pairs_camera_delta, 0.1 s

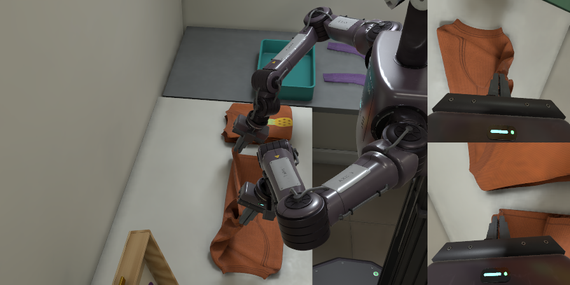R 83 19 1791, -39 64 66, 91 38 16, 3. L 85 214 1475, -39 64 66, -91 -38 -17, 2. Base. Camera 1245, -1 -75 -66

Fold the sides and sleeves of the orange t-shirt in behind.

R: position x=+3 y=+2 z=+2 rotation rx=+0.6 ry=-1.1 rz=+1.3 grip=-3 | L: position x=+11 y=+11 z=+8 rotation rx=+0.1 ry=-1.0 rz=+1.1 grip=-1 | base forward=+0 left=+0 turn_left=+0.0
